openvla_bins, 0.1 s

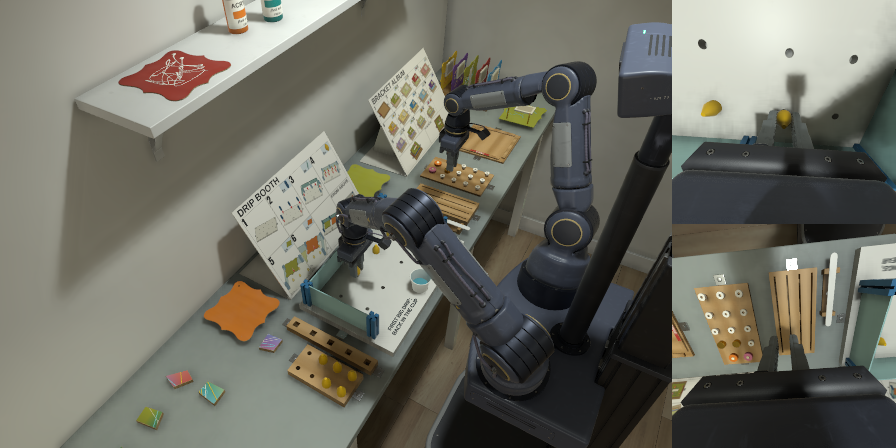R 357 -182 1553, 6 72 69, -55 60 -58, 16. L 58 127 1408, 6 72 69, -55 60 -58, 20. Base. Camera 1097, -6 -72 -69

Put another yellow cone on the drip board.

128 128 128 128 128 128 37 128 130 130 128 128 128 1 128 128 128
